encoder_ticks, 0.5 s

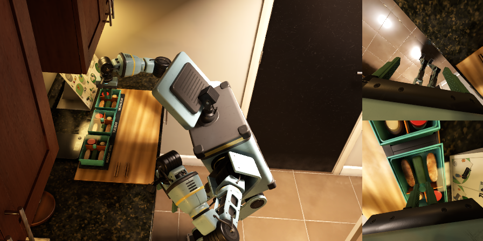R joints 121 63 -82 76 -91 101 -65, 544 -499 73, 1 0 -100, 98 -21 1, 16. L joints 145 69 -78 125 121 -113 83, 342 318 207, 0 0 -100, 35 -94 0, 110. Torso joints 390. Base. Camera 518 1207 1446, -17 -72 -67, -98 18 6
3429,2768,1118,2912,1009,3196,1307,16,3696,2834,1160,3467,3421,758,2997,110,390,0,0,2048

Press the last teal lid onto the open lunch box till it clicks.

3450,2767,1103,2908,1020,3204,1307,30,3700,2832,1163,3464,3424,755,2997,110,389,0,0,2048
